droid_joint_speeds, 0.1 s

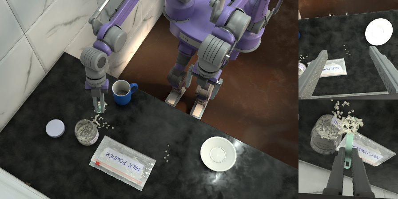R joints 4 34 96 13 67 -36, 682 -177 173, 33 18 -93, -48 88 -1, 11. L joints -4 19 67 0 86 4, 511 142 355, 0 0 -100, 0 100 0, 80. Torso joints 329. Camera 1043 224 1346, -38 -20 -90, -49 87 1

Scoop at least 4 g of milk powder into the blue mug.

[0.00, -0.43, 0.28, 0.13, 0.19, -0.65, 1.00, 0.00, -0.01, 0.00, 0.00, 0.00, 0.00, 0.00, 0.000]
